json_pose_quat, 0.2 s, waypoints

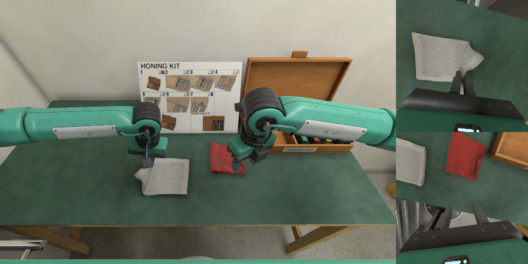R 417 -134 972, 0 -1 -100, 43 -90 1, 50. L 472 167 893, -1 17 -99, 3 99 17, 8. Base. Head 0 48. Camera 134 0 1435, 66 0 -75, 0 -100 0
{"right": {"position": [0.417, -0.134, 0.972], "rotation": [0.006, 0.976, 0.219, -0.002], "gripper": 0.050}, "left": {"position": [0.472, 0.167, 0.893], "rotation": [0.004, -0.013, -0.996, -0.084], "gripper": 0.008}, "base": [0.000, 0.000, 0.000], "head": [0.000, 0.846]}

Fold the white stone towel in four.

{"right": {"position": [0.418, -0.134, 0.972]}, "left": {"position": [0.471, 0.141, 0.886], "rotation": [0.004, -0.013, -0.996, -0.086], "gripper": 0.007}}
